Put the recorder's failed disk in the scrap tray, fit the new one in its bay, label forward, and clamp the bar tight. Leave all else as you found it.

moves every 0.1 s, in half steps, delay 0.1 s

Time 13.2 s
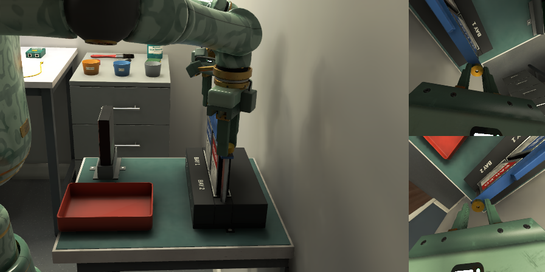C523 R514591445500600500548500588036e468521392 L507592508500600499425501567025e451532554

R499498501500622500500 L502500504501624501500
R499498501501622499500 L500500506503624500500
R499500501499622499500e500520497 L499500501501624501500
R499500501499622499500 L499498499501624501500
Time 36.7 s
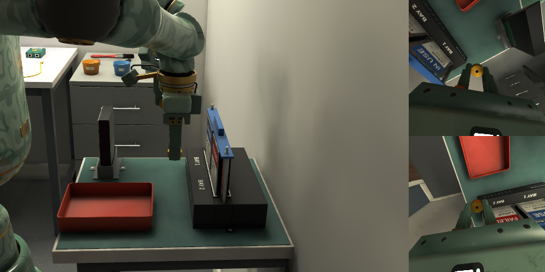C523 R489597443500600500491500600026e465520379 L477595505500600500422500562025e443531568

R499600501 L497606500e491574489
R499598499 L497606500
R499588499 L497596500
R499574499501498499500 L500584500
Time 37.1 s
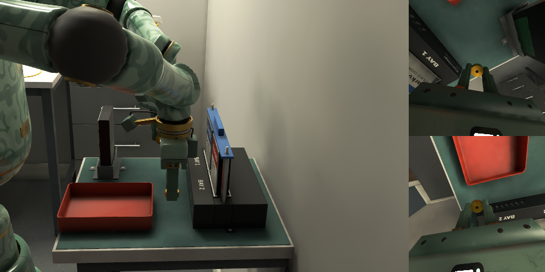C523 R488619443499600499490501600026e466533383 L476618505499600500422499563025e442546566

R499550501 L500560500
R499532501 L499538501
R500520500 L499522501
R499516499 L499516499
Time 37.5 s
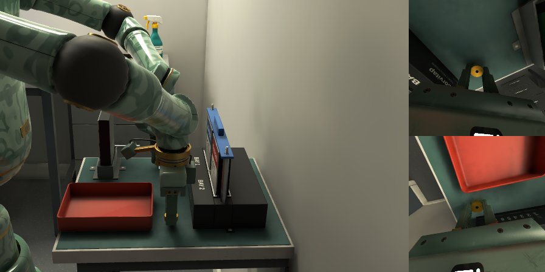C523 R488631443500600500490500599026e465540385 L476632505500600500422500563025e440554564

L501508499
L500504500
hold
hold
R499504499500500500520 L500504500500500500520
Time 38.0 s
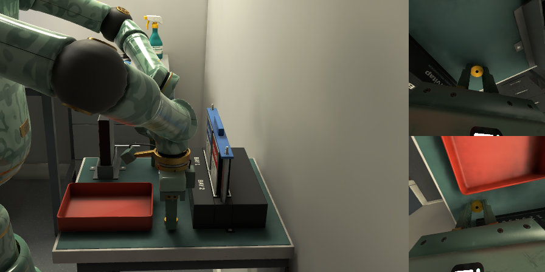C523 R488632443500600500490500599026e465541385 L476633505500600500422500563025e440555563

hold
hold
R499498501
R499488501 L497490500
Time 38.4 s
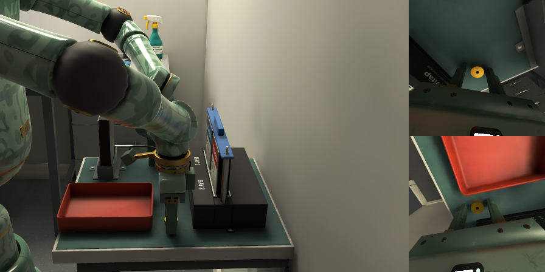C523 R489633443500600500490500599046e465542385 L476634505500600500422500563045e440556563

R499474501 L500476500
R500458500 L500452500
R501442499 L500424500
R499430499 L500404500
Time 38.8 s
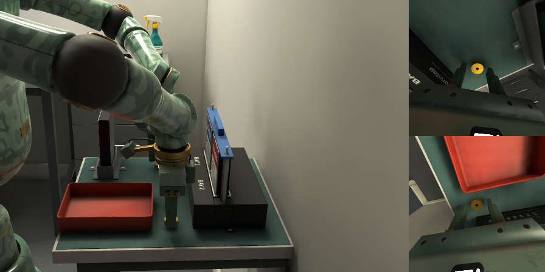C523 R488628443500600500490500599046e465539384 L476629505500600500422500563045e440553564

R499420499 L500392500
R500414500 L500386497
R500412500 L501384499
R500414500499504501500 L507386495501512501500
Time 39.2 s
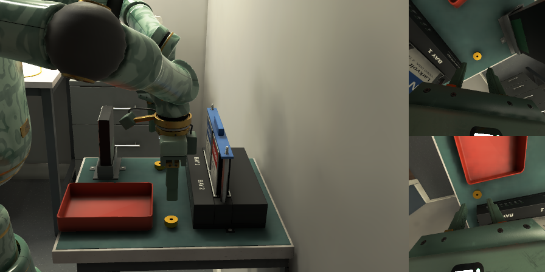C523 R488612443501600500490500599046e465528381 L476607505501600500422501563045e442540568

R501414496499508501500 L515388487501532501500
R504416490500520500500 L527408476500554503500
R508420483500538500500 L538440467499576501500
R509436476500554500503 L544472461500590500497e526514451
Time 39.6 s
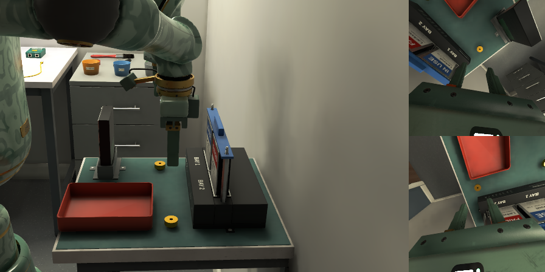C523 R489593442501600500497500600046e464518378 L479585503500600500438500579045e445526566

R511458470500566500500 L546492461501594501500e526530445
R511480467500570500500 L546502461500592500500
R513492468500570500500 L546504461500592500500
R513498468499570501503 L546504461500594500500
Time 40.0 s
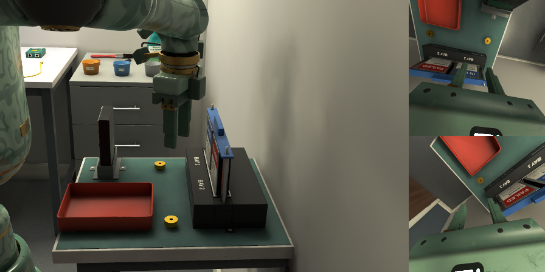C523 R491584436500600500541500591049e461514372 L489581495499600500501500600042e450531555

R511500467500572500500 L546504461500594500500
R510500468500572500500 L546506461500594500500
R510500468500570500500 L546504461499594499500e510530430
R511500470499566499503 L545504463499592499497
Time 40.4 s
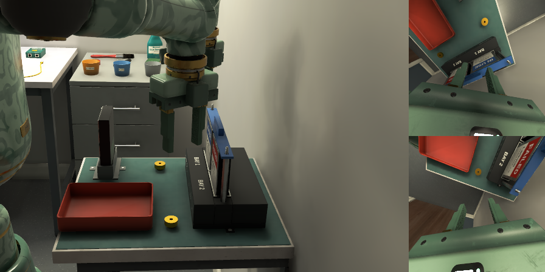C523 R493583429500600500582500558052e459515367 L499582486499600500565501576042e454536541

R509498473499560499500 L542506466501588499497
R506498478500546500500 L535504470501572499500
R505500486500530500500 L525502479500550497500
R503500494500516500500 L515500489500530497500
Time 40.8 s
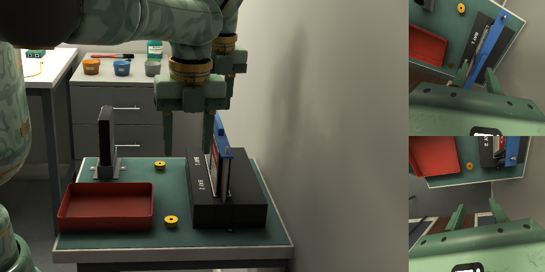C523 R496583423500600500598500518055e457517364 L508583479499600500597501524039e455539526

R499498499500508500500
hold
L499500499500500500500
hold
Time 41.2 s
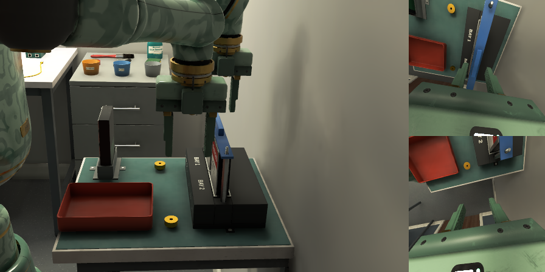C523 R496583422500600500600500510055e457517363 L510583478500600500599500511039e455539523

hold
hold
L497514500
L497530500
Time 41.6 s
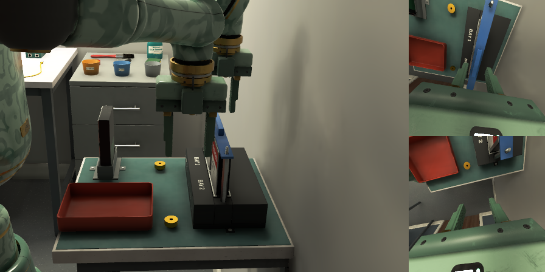C523 R496583422500600500600500510055e457517363 L510583477500600500599500510039e455539523

R500500500 L497534500
L497530500
L499524501
L500516500
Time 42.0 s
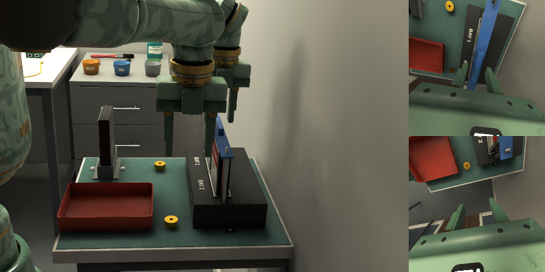C523 R496583422500600500600500510055e457517363 L510590477500600500599500511039e454542523

L499508499
hold
hold
L499498501500502500487
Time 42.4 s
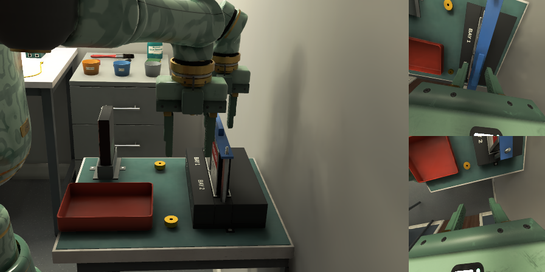C523 R496583422500600500600500510055e457517363 L510592477500600500599500511039e454544522

hold
L500500500
hold
hold
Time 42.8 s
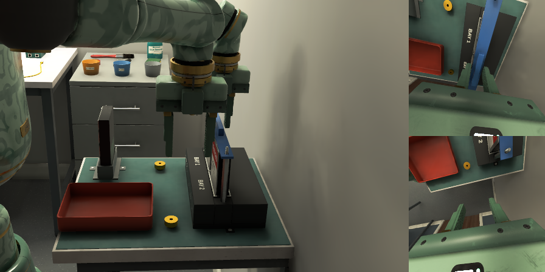C523 R496583422500600500600500510055e457517363 L510592477500600500600500510026e454544522

hold
L497498500500500500474
hold
L499500501
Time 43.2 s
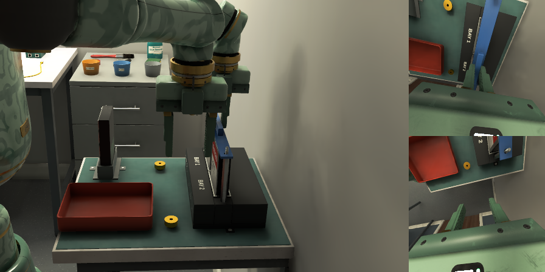C523 R496583422500600500600500510055e457517363 L510592477500600500600500510011e454544522

hold
L500496500
L500490500
L500480500
L497470500
L497458500
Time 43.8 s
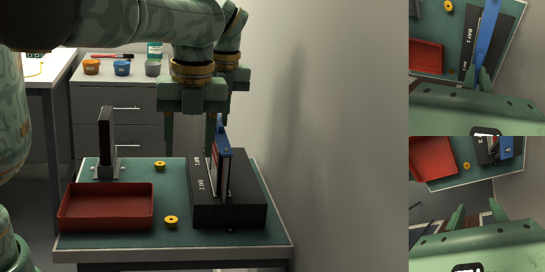C523 R496583422500600500600500510055e457517363 L510590477500600500600500510011e454543522

L500450500
L496450516
L492456541
R502498510 L485470573500498500500
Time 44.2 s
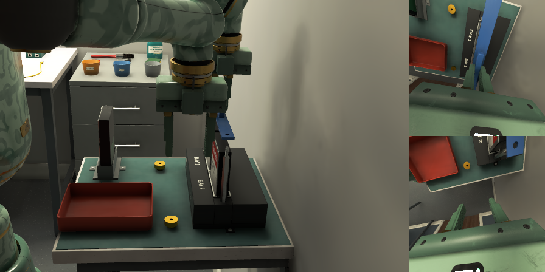C523 R496583422500600500600500510055e457517363 L510581478500600500600500510011e455538524

R507500525 L479486597
R516502545 L477496611
R524502563 L477500614
R530502576 L478500613
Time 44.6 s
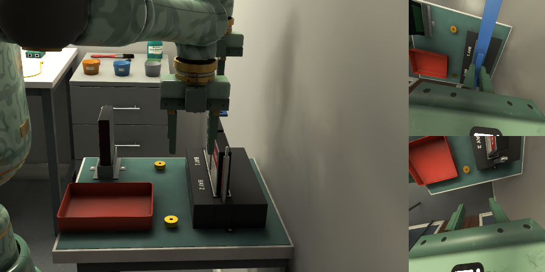C523 R498584427500600500600500510055e459518368 L506577497501600500599499511011e453538544

R532504583 L478500613
R532504586 L477500614e458512581
R532502589500500497500 L475500613499500501500
R532506583 L475500613
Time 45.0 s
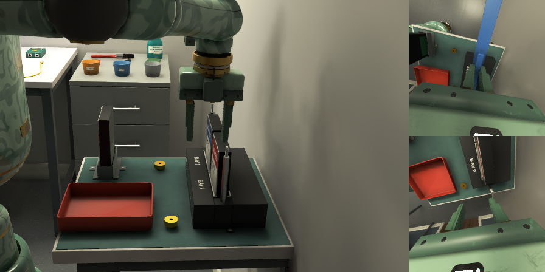C523 R505585444499600500600501510055e466519385 L502577521501600500599499510011e445540562

R529510575 L477500611
R522512558 L477500609
R513512536 L478498604
R506512517 L481498586
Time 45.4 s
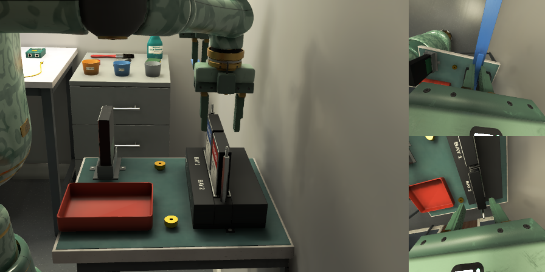C523 R511586460499600500600501510055e469521403 L497577545500600499599500510011e435541577

L487498559e475506521
R501502499 L492498533
L496500513
hold
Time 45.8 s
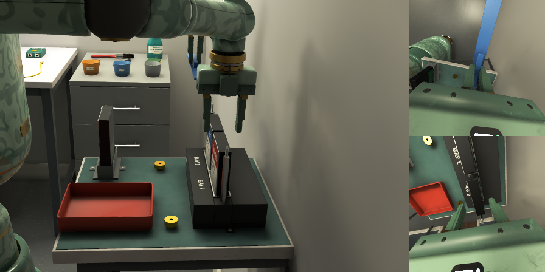C523 R512588463500600500600500510055e469523406 L494577558500600500599500510011e429542583

hold
hold
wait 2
R499514501
R499532501
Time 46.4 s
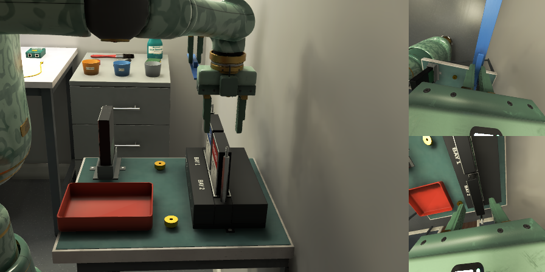C523 R512588463500600500600500510055e469523406 L494577559500600500599500511011e429542583

R499550501
R499558501
R499550499
R499536499
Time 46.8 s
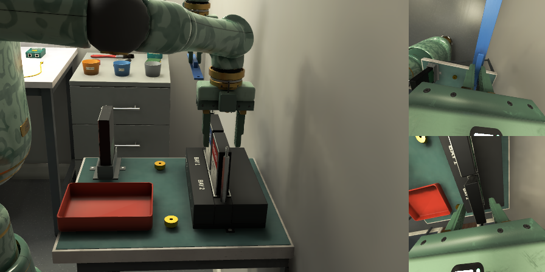C523 R512598463500600500600500510055e469528407 L494577559500600500599500510011e429542583

R499522499
R500516500
R500508500
hold
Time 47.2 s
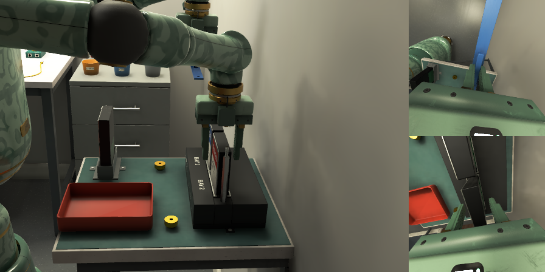C523 R512604463500600500600500510055e469532408 L494577559500600500599500510011e429542583

hold
R499498499500500500486
hold
hold
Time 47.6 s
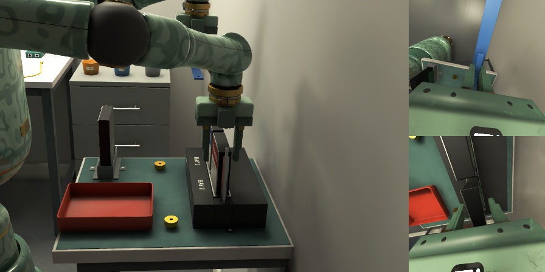C523 R512605463500600500600500510040e469532408 L494577559500600500599500510011e429542583

hold
R499500501500500500460
hold
hold
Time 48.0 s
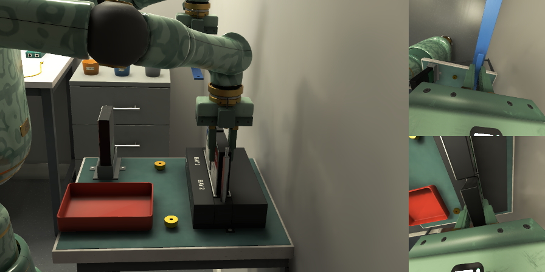C523 R512605463500600500600500510026e469532408 L494577559500600500599500510011e429542583

hold
R497498500
R497494500
R500486500
R500470500e501490496
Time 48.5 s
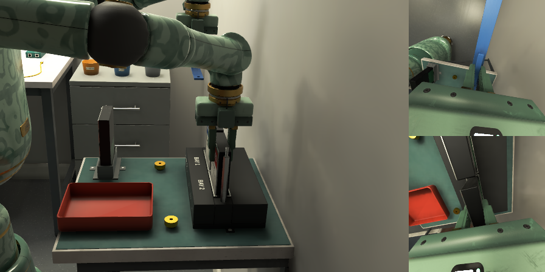C523 R512605463500600500600500510026e469532408 L494577559500600500599500510011e429542583

R500452500
R499436499
R499430499
R497436500
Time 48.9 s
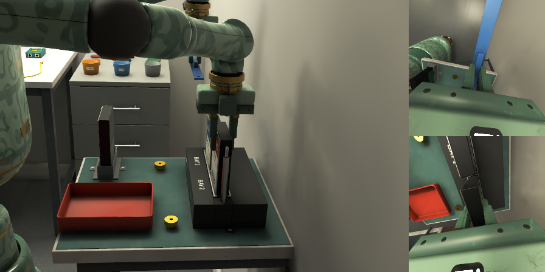C523 R512596463500600500600500510026e469528407 L494577559500600500599500510011e429542583

R494446500
R473462497
R446478494
R419490491
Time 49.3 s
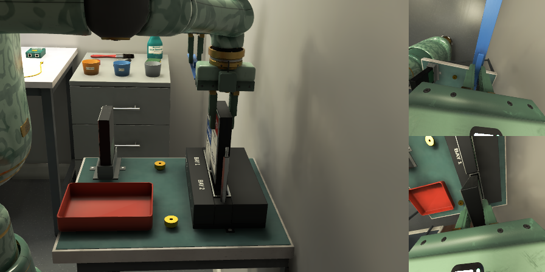C523 R510586463500600500600500510026e469521404 L494577559500600500599500510011e429542583

R402498489
R396506486
R396512483
R396516483
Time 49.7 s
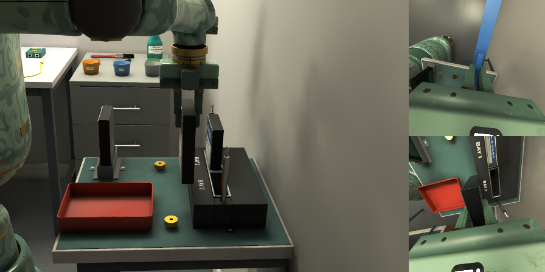C523 R491586461501600500600499510026e468520393 L494577559500600500599500510011e429542583

R396518483
R396520483e495526473
R397518482e496528478
R403516485501502501500e497522486
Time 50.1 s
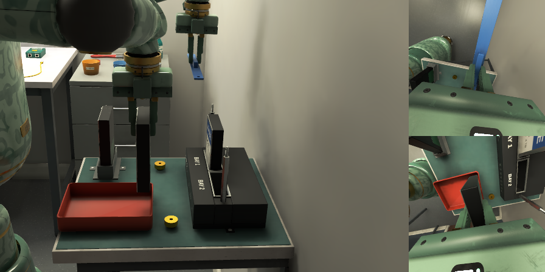C523 R470591457501600500600499510026e467524386 L494577559500600500599500510011e429542583

R413516486e498518493
R434510489e499514501
R456506492e500508503
R479500497
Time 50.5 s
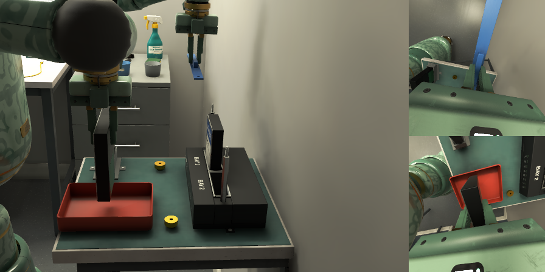C523 R452595454501600500600499509026e466528384 L494577559500600500599500510011e429542583

hold
hold
hold
R499512499
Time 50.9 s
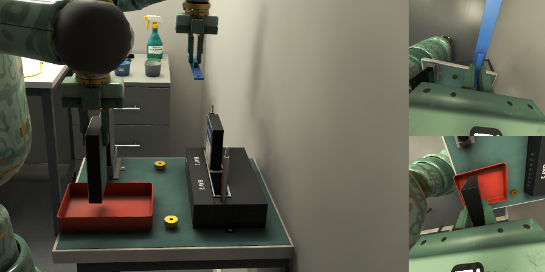C523 R450595454500600500600500509026e466529385 L494577559500600500599500510011e429542583

R499528499
R497536500
R499534501
R497524500
